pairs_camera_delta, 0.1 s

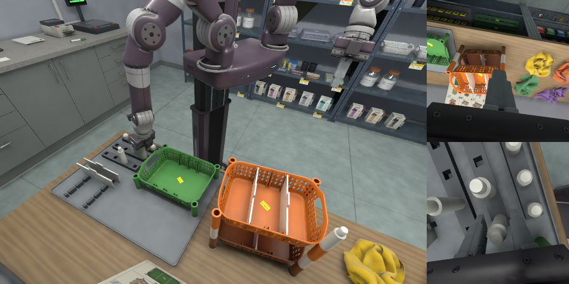R -317 36 842, -31 57 77, 58 -53 62, 38. L 380 -183 593, -21 90 39, 89 34 -30, 0. Base. Camera 680, 5 -73 -68

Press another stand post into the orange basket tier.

R: position x=+0 y=+0 z=+0 rotation rx=+0.1 ry=+0.0 rz=+0.0 grip=-38 | L: position x=+0 y=+0 z=+0 | base forward=+0 left=+0 turn_left=+0.0
